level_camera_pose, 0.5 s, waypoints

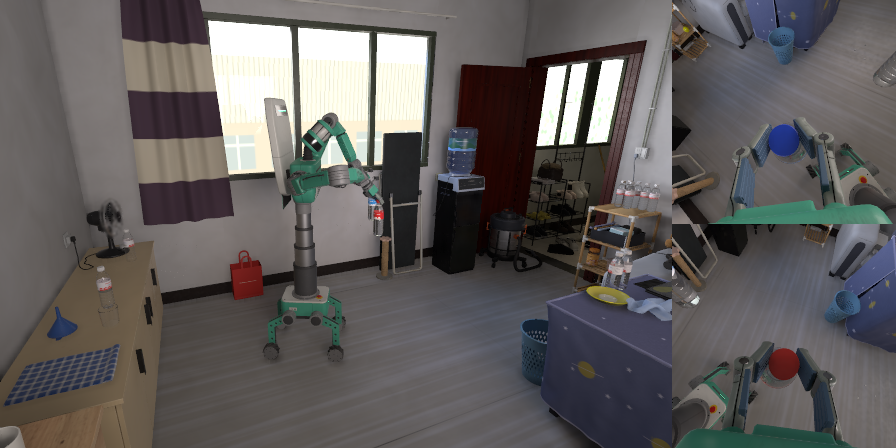R 260 519 2137, 58 75 32, 48 0 -88, 27. L 254 519 2462, 60 75 -27, -42 0 -91, 27. Base. Camera 1621, 0 29 96, 100 1 0
R565630784558575532548500412027 L563630865560575473458500409027 B500500500

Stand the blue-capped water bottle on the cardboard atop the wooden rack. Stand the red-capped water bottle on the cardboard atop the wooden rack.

R565629784558575532548500412018 L563629866560575473459500409018 B663498525
